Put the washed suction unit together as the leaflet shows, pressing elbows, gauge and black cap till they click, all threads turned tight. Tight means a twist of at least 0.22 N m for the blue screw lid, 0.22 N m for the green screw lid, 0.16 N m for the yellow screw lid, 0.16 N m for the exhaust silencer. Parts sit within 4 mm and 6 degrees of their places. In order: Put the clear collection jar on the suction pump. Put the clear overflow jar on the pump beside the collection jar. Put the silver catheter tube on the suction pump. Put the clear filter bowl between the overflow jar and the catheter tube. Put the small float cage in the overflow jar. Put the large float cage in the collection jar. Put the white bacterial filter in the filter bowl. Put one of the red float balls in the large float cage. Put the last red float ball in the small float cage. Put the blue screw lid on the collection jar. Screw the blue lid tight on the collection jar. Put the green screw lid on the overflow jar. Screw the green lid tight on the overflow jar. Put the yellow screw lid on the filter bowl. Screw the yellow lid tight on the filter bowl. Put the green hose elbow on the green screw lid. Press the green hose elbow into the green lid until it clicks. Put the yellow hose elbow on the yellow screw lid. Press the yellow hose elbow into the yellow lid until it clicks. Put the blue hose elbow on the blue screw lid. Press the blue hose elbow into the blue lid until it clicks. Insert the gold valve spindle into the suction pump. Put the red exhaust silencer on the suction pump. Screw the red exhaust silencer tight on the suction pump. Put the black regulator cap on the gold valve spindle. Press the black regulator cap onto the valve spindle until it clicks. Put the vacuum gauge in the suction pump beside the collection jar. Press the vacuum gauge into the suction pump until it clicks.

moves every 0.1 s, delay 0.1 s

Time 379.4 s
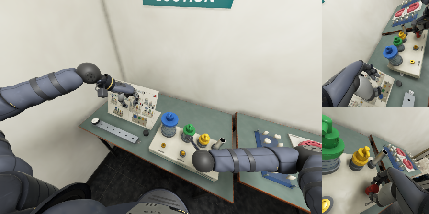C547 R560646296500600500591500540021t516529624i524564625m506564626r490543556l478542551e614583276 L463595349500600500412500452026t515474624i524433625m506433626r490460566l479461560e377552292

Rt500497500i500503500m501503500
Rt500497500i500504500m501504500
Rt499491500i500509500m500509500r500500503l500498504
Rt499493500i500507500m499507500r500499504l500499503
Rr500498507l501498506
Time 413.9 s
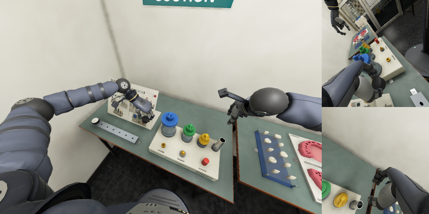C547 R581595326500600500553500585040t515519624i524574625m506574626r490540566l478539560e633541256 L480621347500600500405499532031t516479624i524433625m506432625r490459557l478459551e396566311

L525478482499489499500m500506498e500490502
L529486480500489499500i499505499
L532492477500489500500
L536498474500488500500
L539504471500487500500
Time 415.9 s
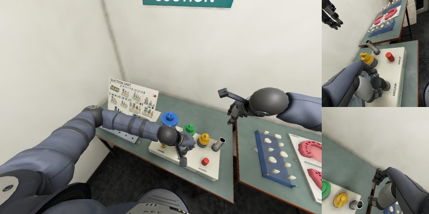C547 R581595326500600500553500585040t515519624i524574625m506574626r490540566l478539560e633541256 L533638308500600500406500465031t515478624i523433625m506432625r490457556l478459551e432585321

L500501501
L501503502
L501505502
L501505501
L500505500i500504499m500507497
L500505500
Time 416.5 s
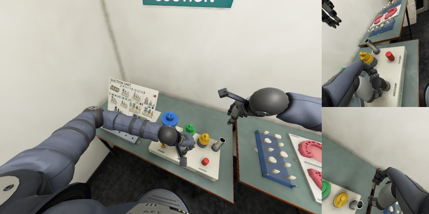C547 R581595326500600500553500585040t515519624i524574625m506574626r490540566l478539560e633541256 L533640308500600500406500465031t515478624i523433625m506432625r490457556l478459551e432586321

L500505500
L500505500
L500505500
L500505500
L500505500
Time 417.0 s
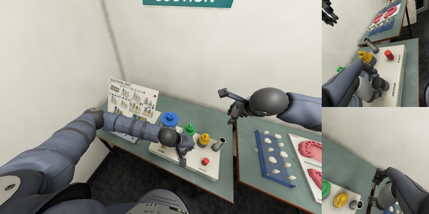C547 R581595326500600500553500585040t515519624i524574625m506574626r490540566l478539560e633541256 L533643309500600500406500465031t515479624i524433625m506432625r490457556l478459551e432587320

L500506500
L500506500
L500505499
L500505499
L500505500
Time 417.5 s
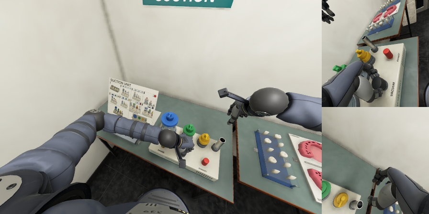C547 R581595326500600500553500585040t515519624i524574625m506574626r490540566l478539560e633541256 L533646308500600500406500465031t515479624i524433625m506432625r490457556l478459551e432589319

L500504500e500499500
L499502500e500498501
hold
hold
L500501501
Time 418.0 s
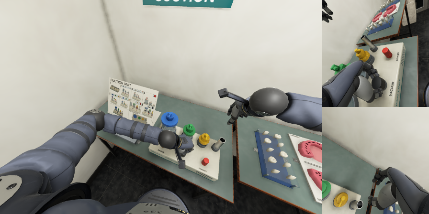C547 R581595326500600500553500585040t515519624i524574625m506574626r490540566l478539560e633541256 L533647308500600500406500465030t515479624i524433625m506432625r490457556l478459551e432589319

Lt500493499i500502500m500504499
Lt500498500i500501500m500501500
Lt500501500i500499500m500499500
Lt500502500i500498500m500498500
Lt500503500i500496500m500496500
Lt500505500i500493500m500493500r500500501l500500501
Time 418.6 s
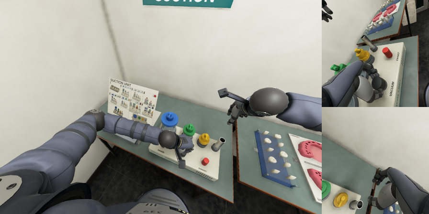C547 R581595326500600500553500585040t515519624i524574625m506574626r490540566l478539560e633541256 L533647309500600500406500465035t516481624i524431625m506431625r490457556l478459551e432589319

Lt499506500i500491500m500491500r500502504l500501503
Lt499503500i499492500r500501503
Lr500502506l501502505
Lr500500504l500500503
Lr500500504l500500503
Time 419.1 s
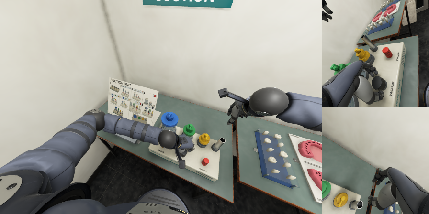C547 R581595326500600500553500585040t515519624i524574625m506574626r490540566l478539560e633541256 L533648309500600500406500465050t515486624i523421625m506421625r490459561l479461556e432589319

Lr500500502l500500502
L500497499r500500502
L500489499l500500501
L498482499r500501501l501500501
L494484498r500501501
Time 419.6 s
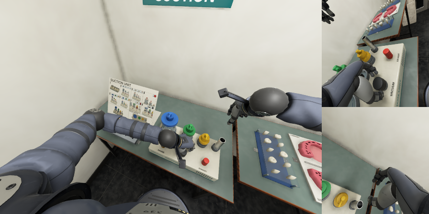C547 R581595326500600500553500585040t515519624i524574625m506574626r490540566l478539560e633541256 L533645308500600500406500465050t515486624i523421625m506421625r490459565l478460558e432589320

L490489495
L484495493l500500501
L482500493
L487507495
L494510497
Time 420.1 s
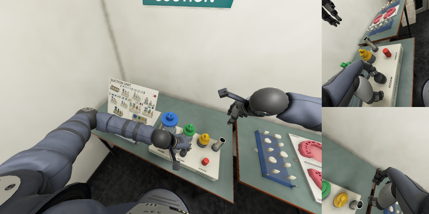C547 R581595326500600500553500585040t515519624i524574625m506574626r490540566l478539560e633541256 L526641306500600501406500465050t515486624i523421625m506421625r490460566l479461560e426586319

hold
hold
L500500500
hold
L499501500
L500503500
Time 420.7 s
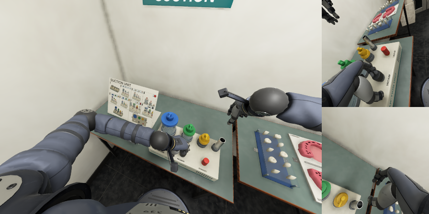C547 R581595326500600500553500585040t515519624i524574625m506574626r490540566l478539560e633541256 L525643305500600500406500465050t515486624i523421625m506421625r490460566l479461560e425588318

L500506500
L500509500m500499501
L499511500
L498513500i501499501
L498515500i501498501
